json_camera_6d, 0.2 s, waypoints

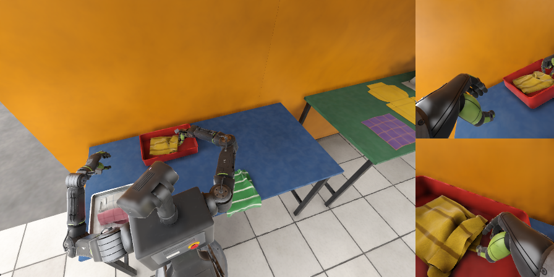R -202 17 1446, -35 70 62, -28 -71 65, 16, tips 15 25 124, 15 69 125, 6 43 74, -10 40 66, -22 39 60. L -557 129 1111, 25 21 94, 21 94 -27, 45, tips 15 -17 125, 21 -77 125, 4 -77 125, -12 -77 122, -27 -79 109. Base. Camera 1909, -2 -67 -74
{"right": {"position": [-0.202, 0.017, 1.446], "rotation": [-0.892, -0.054, -0.449, -0.283, -0.708, 0.648], "gripper": 0.016, "thumb": [0.015, 0.025, 0.124], "index": [0.015, 0.069, 0.125], "middle": [0.006, 0.043, 0.074], "ring": [-0.010, 0.040, 0.066], "little": [-0.022, 0.039, 0.060]}, "left": {"position": [-0.557, 0.129, 1.111], "rotation": [0.944, -0.269, -0.193, 0.214, 0.940, -0.265], "gripper": 0.045, "thumb": [0.015, -0.017, 0.125], "index": [0.021, -0.077, 0.125], "middle": [0.004, -0.077, 0.125], "ring": [-0.012, -0.077, 0.122], "little": [-0.027, -0.079, 0.109]}, "base": [0.000, 0.000, 0.000]}

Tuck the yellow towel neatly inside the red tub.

{"right": {"position": [-0.207, 0.018, 1.445], "rotation": [-0.901, -0.073, -0.427, -0.249, -0.720, 0.648], "gripper": 0.016, "thumb": [0.014, 0.025, 0.125], "index": [0.015, 0.068, 0.126], "middle": [0.006, 0.043, 0.074], "ring": [-0.010, 0.040, 0.065], "little": [-0.021, 0.039, 0.060]}, "left": {"position": [-0.557, 0.129, 1.111], "rotation": [0.943, -0.269, -0.193, 0.214, 0.940, -0.265], "gripper": 0.045, "thumb": [0.015, -0.017, 0.125], "index": [0.021, -0.077, 0.125], "middle": [0.004, -0.078, 0.125], "ring": [-0.012, -0.077, 0.122], "little": [-0.028, -0.079, 0.109]}, "base": [0.000, 0.000, 0.000]}
